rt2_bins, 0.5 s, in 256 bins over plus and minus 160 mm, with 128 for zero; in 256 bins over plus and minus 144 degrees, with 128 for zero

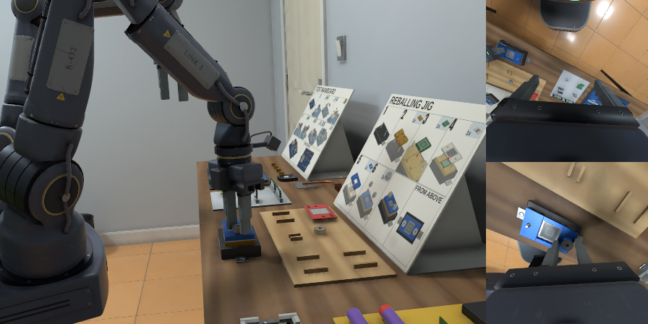R 391 -253 60, 0 0 -100, 15 -99 0, 31. L 396 48 294, 0 0 -100, 0 100 0, 110. Camera -1 -1025 349, 46 87 -19, 88 -48 -6

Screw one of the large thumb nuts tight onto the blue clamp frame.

0 128 128 128 128 128 179 182 128 128 128 128 128 128 0
